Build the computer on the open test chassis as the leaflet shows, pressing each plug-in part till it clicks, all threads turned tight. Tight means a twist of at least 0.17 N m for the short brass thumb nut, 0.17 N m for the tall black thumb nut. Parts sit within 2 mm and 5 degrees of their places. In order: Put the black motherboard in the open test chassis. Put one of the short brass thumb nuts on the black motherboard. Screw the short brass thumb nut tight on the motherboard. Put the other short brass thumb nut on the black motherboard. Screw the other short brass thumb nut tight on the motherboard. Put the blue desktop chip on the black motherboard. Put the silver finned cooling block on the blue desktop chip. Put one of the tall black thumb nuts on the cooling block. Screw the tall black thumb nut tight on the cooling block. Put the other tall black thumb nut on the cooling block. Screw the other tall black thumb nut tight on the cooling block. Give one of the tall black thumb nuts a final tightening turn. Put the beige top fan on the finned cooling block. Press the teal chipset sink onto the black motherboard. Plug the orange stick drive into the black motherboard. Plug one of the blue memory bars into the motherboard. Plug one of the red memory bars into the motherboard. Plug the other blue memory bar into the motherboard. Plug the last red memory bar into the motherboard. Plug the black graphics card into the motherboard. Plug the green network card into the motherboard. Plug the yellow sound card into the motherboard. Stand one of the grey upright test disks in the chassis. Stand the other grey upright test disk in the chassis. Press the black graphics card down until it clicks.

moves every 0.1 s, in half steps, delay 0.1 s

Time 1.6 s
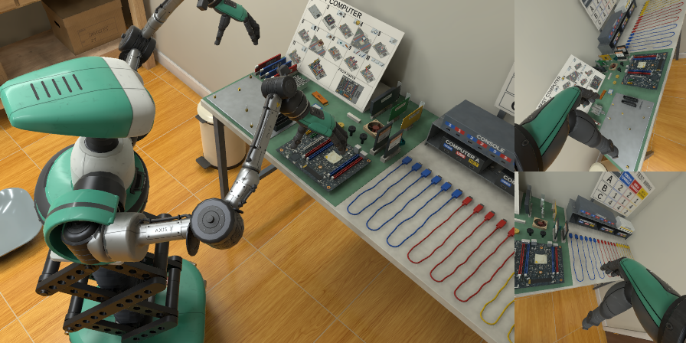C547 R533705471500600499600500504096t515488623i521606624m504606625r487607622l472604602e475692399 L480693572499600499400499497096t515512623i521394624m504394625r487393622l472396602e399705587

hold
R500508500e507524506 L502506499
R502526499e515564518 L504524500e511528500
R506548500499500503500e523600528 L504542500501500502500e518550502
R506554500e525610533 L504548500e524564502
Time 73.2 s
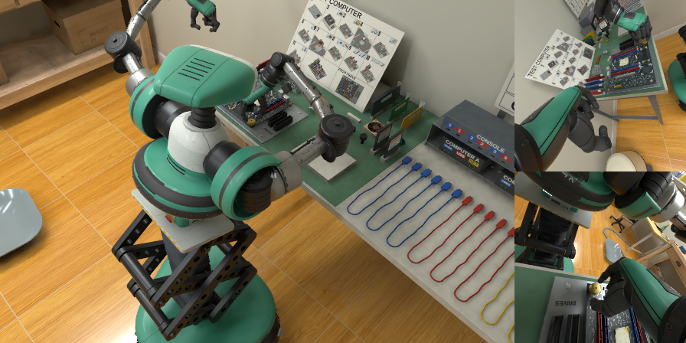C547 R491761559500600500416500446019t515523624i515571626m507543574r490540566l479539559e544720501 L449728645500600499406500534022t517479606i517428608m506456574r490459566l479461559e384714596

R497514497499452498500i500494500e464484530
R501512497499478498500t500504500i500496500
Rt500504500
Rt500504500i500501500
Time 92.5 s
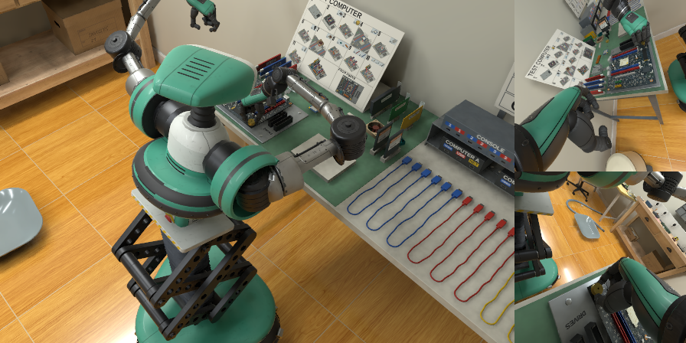C547 R491763559500600500408501539005t508535623i515564625m507545562r490543556l478542551e557709481 L448728645500600499406500534022t517479606i517428608m506456574r490459566l479461559e384714596

R502496493500560500500
R501498491500560500500
R501496491500558500500t517525489e490434478
R501496491500544500500t519525490e485440484
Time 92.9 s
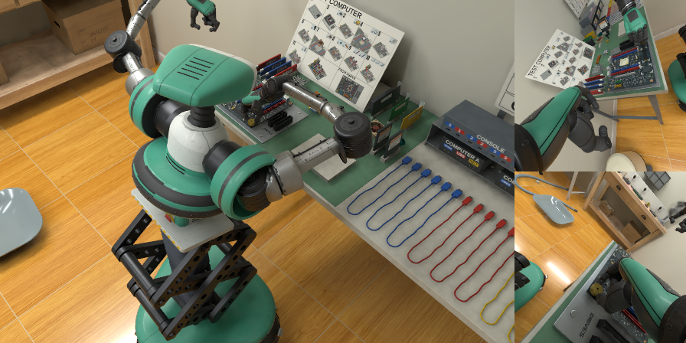C547 R491764559500600499431501572003t505536622i517563626m507545562r490543556l478542551e557698476 L448728645500600499406500534022t517479606i517428608m506456574r490459566l479461559e384714595

R501496491500530500500t512525490e486454490
R501498491500524500500e488464492 L500498496
R501498497500496500500
hold
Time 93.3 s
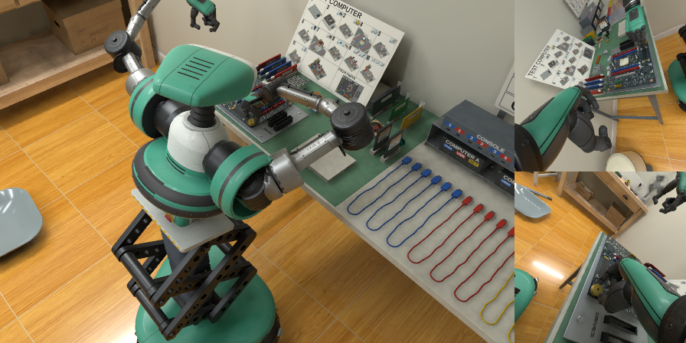C547 R491764559500600500442500582001t503538621i517563626m507545562r490543556l478542551e555693475 L448728645500600499406500534022t517479606i517428608m506456574r490459566l479461559e384714595

hold
L502498499
hold
Rt514522491i504471486
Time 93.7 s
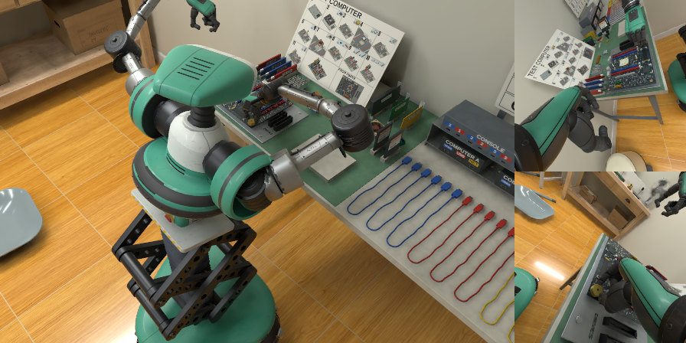C547 R491764559500600500437500578000t503538621i517562625m507545562r490543556l478542551e556695475 L448728645500600499406500534022t517479606i517428608m506456574r490459566l479461559e384714596

R502496495499500498500t513514495i502479491m500499503r500499502l500499501
R504494494500496496500t511498501i500495498m500498507r500499504l501499503
R504486494500478496500t511487503i498507500m500498510r500499506l501498507
R504478494499458498500t509486503i498508500m500500505r500499505l500499505
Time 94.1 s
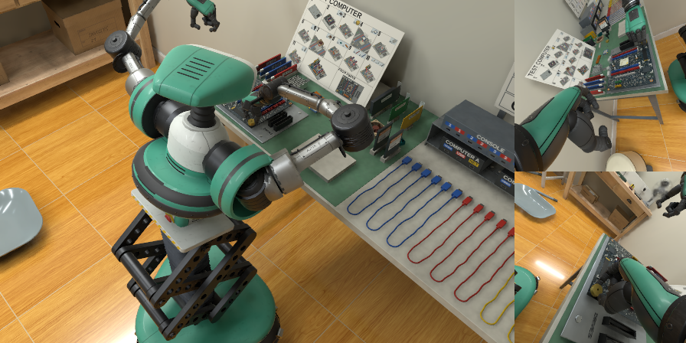C547 R491763559502600500432501574007t507533623i516566626m507543569r490542560l479540554e556696475 L448728645500600499406500534022t517479606i517428608m506456574r490459566l479461559e384714596

R502478495500442500500t510487502i498507500m500500502r500500502l500499502
R504486499500434500500t504494501i500504500m499500502r500500502l500500502
R500494500498426501500t502499500i501501500r500500502e492550541
R496498501498426501500t499501500i500499500
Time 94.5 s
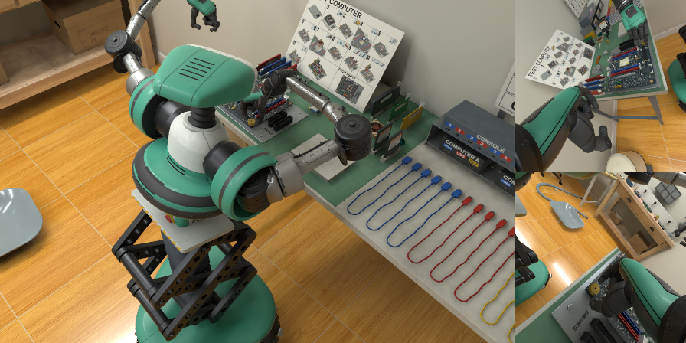C547 R492759558501600500407501536021t516522625i515572626m506543573r490541564l478540558e557708480 L449728645500600499406500534022t517479606i517428608m506456574r490459566l479461559e384714596

R496500501500444500500i500499500m500501502r500500502l500500501
R498500501500468500500
R499498498500486500500r500499501
Rr500499501l501499501
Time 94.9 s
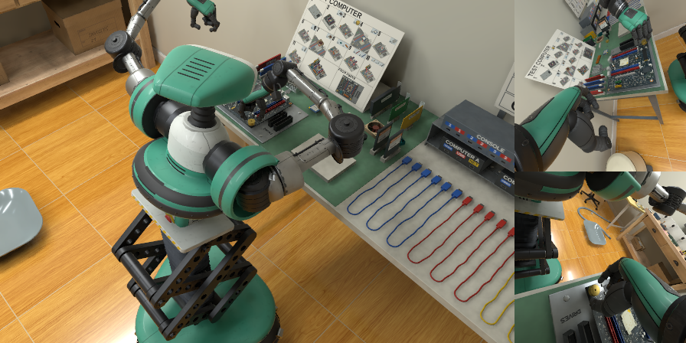C547 R491759558500600500400500509020t515522625i515572626m506544574r490541565l478540559e555712486 L449728645500600499406500534022t517479606i517428608m506456574r490459566l479461559e384714596

R500500500
hold
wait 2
R498506501
R496512501497500499500
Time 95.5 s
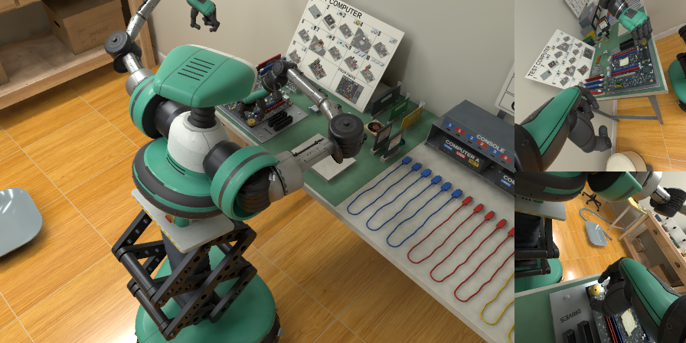C547 R491760559501600500400501509020t515522625i515572626m506544574r490540566l479539560e555712486 L449728645500600499406500534022t517479606i517428608m506456574r490459566l479461559e384714596

R496516501
R498514501
R502510499
R501506497
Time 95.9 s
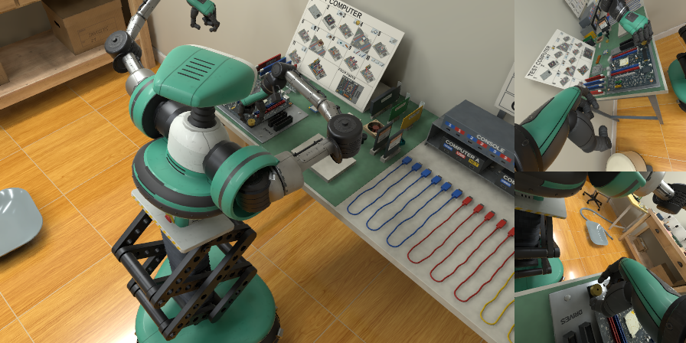C547 R490763559501600499400501509020t515522625i515572626m506544574r490540566l479539560e554714487 L449728645500600499406500534022t517479606i517428608m506456574r490459566l479461559e384714596

hold
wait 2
Rt500506500i500494500
hold
R500500500t500506500i500494500
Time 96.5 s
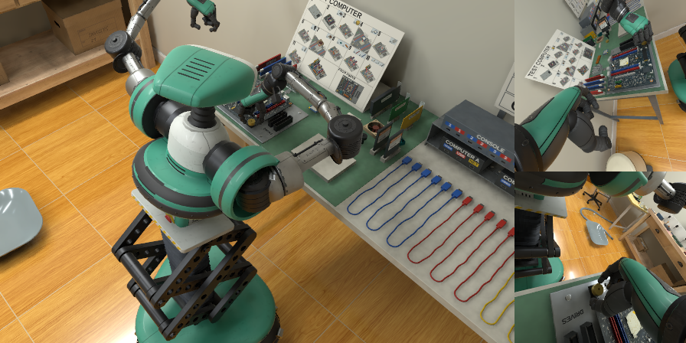C547 R491763559501600499400501509016t515525625i515569626m506544574r490540566l479539560e555714487 L449728645500600499406500534022t517479606i517428608m506456574r490459566l479461559e384714596

Rt500505500i500494500
Rt500505500i500499500
Rt500505500
Rt500506498i501490497m500500499
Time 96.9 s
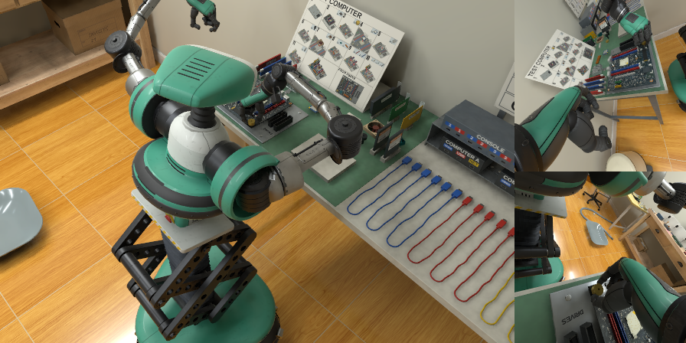C547 R491763559501600499400501509009t515531625i515566626m506544574r490540566l479539560e554714487 L449728645500600499406500534022t517479606i517428608m506456574r490459566l479461559e384714596

Rt502517494i503478493m500500497r500500497l500500498
Rt503527488i505468487l501500497
Rt504530487i506467486m500500497r500500497
Rm500500497r500500497l501501497
Rm500500497r500500497
Rm500500497r500500497l500500498
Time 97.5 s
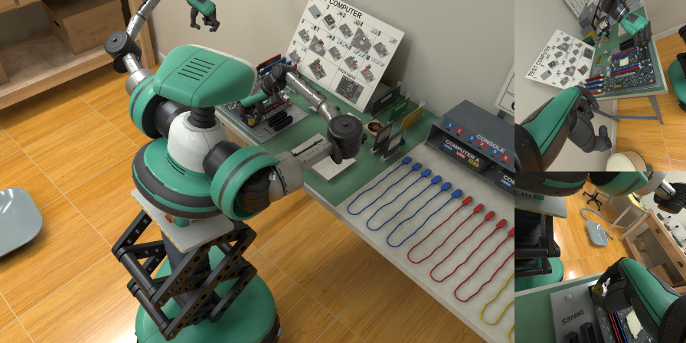C547 R490763558501600499400501508007t514532624i515564626m506544570r490540562l479539556e554714487 L448728645500600499406500534022t517479606i517428608m506456574r490459566l479461559e384714596

R501498502500500500500i506469486m500500497r500500497l500500498 L500500500
hold
Rm500500497r500501497l500501498
R500498500500506500500
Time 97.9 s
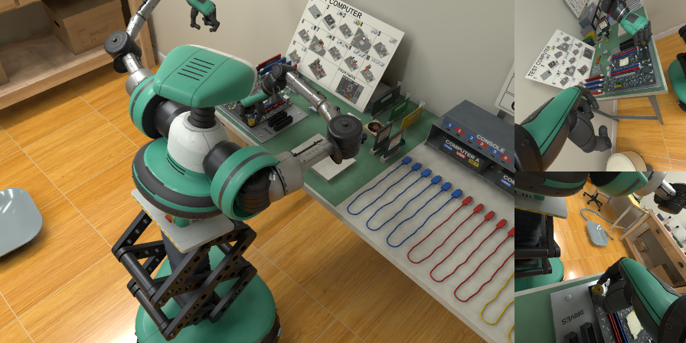C547 R490763559501600499400501508007t514532624i515564626m506544566r491540558l479540553e554714487 L449728645500600499406500534022t517479606i517428608m506456574r490459566l479461559e384714596

R500498500500514500500m500500497l500501498e505486490
R500498500500530500500
R501498502502546499500t507529487m500501498r499501499l500501499
R501498502502556499500
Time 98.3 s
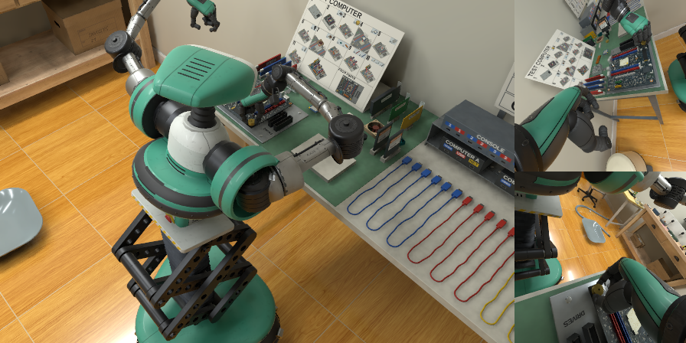C547 R490763558501600499404501527008t512531624i516564626m506544563r490541557l479541551e556711483 L449728645500600499406500534022t517479606i517428608m506456574r490459566l479461559e384714596

R501498504502560499500e510456464
R504498505500552500500t507530487r500502499
R505498507502538499500
R504498505502526499500
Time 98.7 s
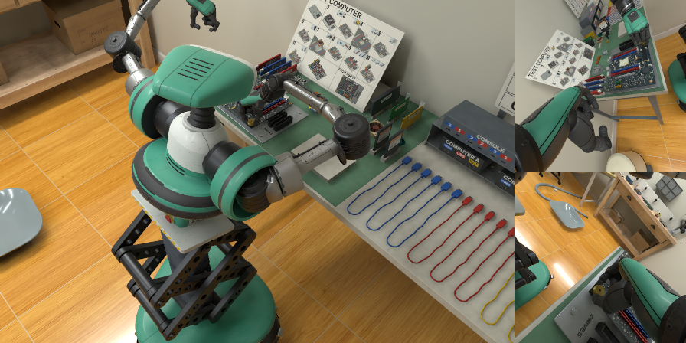C547 R490763558501600498417501556007t514532624i516563625m506545563r490542556l478541551e557704478 L448728645500600499406500534022t517479606i517428608m506456574r490459566l479461559e384714595

R503498503500520500500
R503498501500520500500
R503498501502520499500e495470491
R503498503502530499500
